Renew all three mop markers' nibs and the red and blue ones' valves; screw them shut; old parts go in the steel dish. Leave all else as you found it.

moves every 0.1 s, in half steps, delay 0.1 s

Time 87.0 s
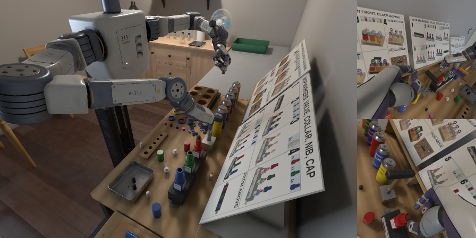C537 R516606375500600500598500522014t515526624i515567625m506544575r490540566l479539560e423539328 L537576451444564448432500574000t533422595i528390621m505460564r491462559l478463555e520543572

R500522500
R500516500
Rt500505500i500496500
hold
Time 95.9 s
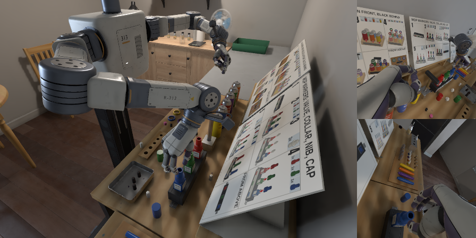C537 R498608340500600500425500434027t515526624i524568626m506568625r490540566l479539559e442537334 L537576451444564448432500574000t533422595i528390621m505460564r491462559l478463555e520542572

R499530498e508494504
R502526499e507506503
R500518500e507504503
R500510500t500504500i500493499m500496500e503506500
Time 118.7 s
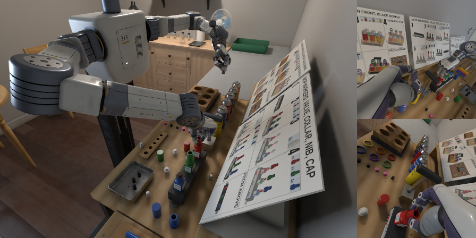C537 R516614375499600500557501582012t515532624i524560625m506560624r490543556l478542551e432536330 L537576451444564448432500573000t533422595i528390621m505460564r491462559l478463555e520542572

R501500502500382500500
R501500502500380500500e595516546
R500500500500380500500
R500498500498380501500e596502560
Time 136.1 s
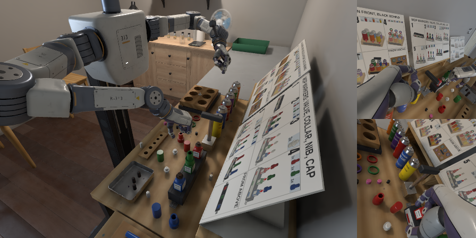C537 R499611377502600502595497532024t515519625i515574626m506543574r490541566l479539559e407536327 L537576451444564448432500574000t533422595i528390621m505460564r491462559l478463555e520542572

R499468362498510504500t500502500i500494500
R498480365497510502500t500504500
R498502375498510501500t500503499i500495499
R498522396498508501500t500502500i500499500
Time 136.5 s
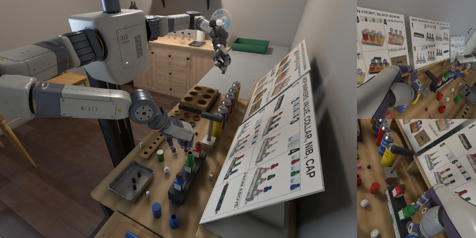C537 R498606354501600501597499526016t515524625i515568626m506543574r490541566l479539559e398535327 L537576451444564448432500573000t533422595i528390621m505460564r491462559l478463555e520542572

R499536435t500501500
R500534468498502501500e512500499
R500522493e512496499
Re507496500
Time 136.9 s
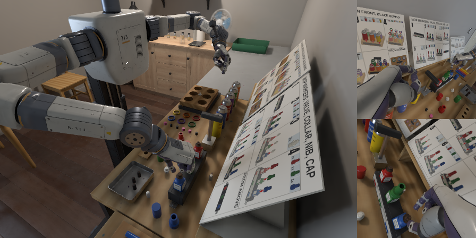C537 R498612340500600500597500522014t515526624i515567626m506543574r490541566l479539559e397537327 L537576451444564448432500573000t533422595i528390621m505460564r491462559l478463555e520542572

hold
hold
hold
R500510500
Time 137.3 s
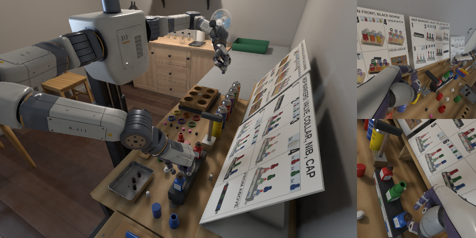C537 R498612339500600500598500522014t515527624i515567626m506543574r490541566l479539559e398537327 L537576451444564448432500573000t533422595i528390621m505460564r491462559l478463555e520542572

R500518500
R500524500
R500522500
R500516500
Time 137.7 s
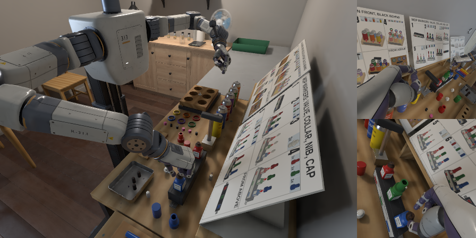C537 R498616339500600500598500522014t515527624i515567626m506543574r490541566l479539559e399538327 L537576451444564448432500573000t533422595i528390621m505460564r491462559l478463555e520542572

R500510500t500505500i500494500
hold
Rt500505500i500493500
Rt500505500i501493500
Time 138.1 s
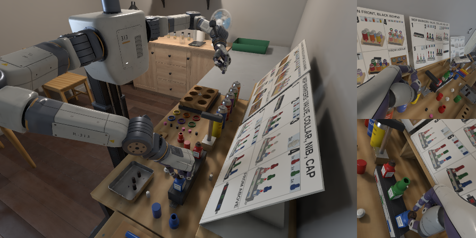C537 R498618340500600500598500522007t515531624i515562626m506543574r490541566l479539559e399538327 L537576451444564448432500574000t533422595i528390621m505460564r491462559l478463555e520542572

Ri501493500
Rt500501500i500496499
Rt501505498i501493497m500500499r500500499l500500499
Rt501508497i502492496m500500497r500500497l500500497
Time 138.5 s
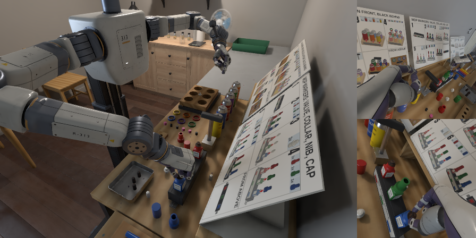C537 R498617340500600500598500522004t515531625i516558626m506543574r490541566l479539559e399538327 L537576451444564448432500574000t533422595i528390621m505460564r491462559l478463555e520542572

R500498500i501493497
R500482500t501509498i501493498m500500497r500500497l501501497
R494468499500504500500m500500497r500500497
R474474501500512500500i501492498m500500497l501501498
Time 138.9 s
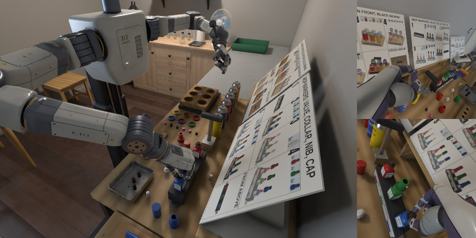C537 R498615339500600500598500522003t515533624i516557625m506544571r490541562l479540556e399538327 L537576451444564448432500573000t533422595i528390621m505460564r491462559l478463555e520542572

R446496503500522500500m500500497r500501497l500500498e434518510
R412520503500540500500
R389536502502554499500m500500497r500501498l500501498
R374544505500568497500
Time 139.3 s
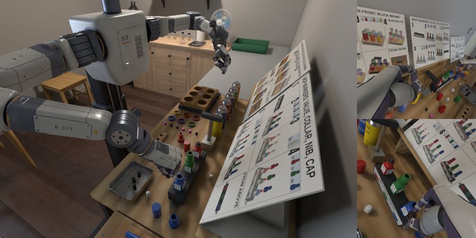C537 R486616340500600500600500503003t515533624i516557626m506544568r490541559l478540553e387540329 L537576451444564448432500573000t533422595i528390621m505460564r491462559l478463555e520542572

R373548506500572497500
R375550506499572498500m500501498r500501499
R384548505499564498500e421500548
R407540504499550498500e446488535
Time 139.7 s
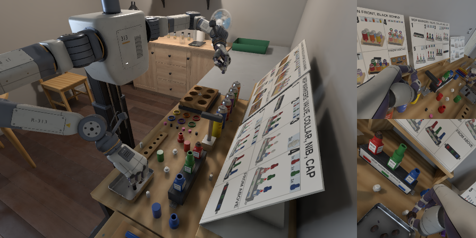C537 R461625341502600499590498457003t515533624i516557626m506545565r490542558l478541552e364546339 L537576451444564448432500573000t533422595i528390621m505460564r491462559l478463555e520542572

R431530502499534498500e467484523
R463518499500518500500
hold
hold
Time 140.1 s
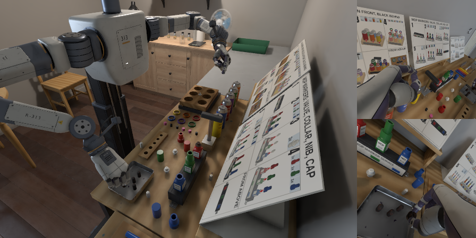C537 R449630341503600499580497440003t515533624i516557626m506545564r490543558l478541552e356543344 L537576451444564448432500573000t533422595i528390621m505460564r491462559l478463555e520542572

R500500500498500501500
R500500500
hold
hold
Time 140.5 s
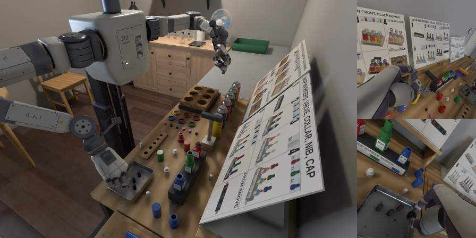C537 R449630341502600498579497439003t515533624i516557626m506545564r490543558l478541552e356543344 L537576451444564448432500573000t533422595i528390621m505460564r491462559l478463555e520542572

R500514500
R500528500
R500536500e527498479
R500536500e528494478
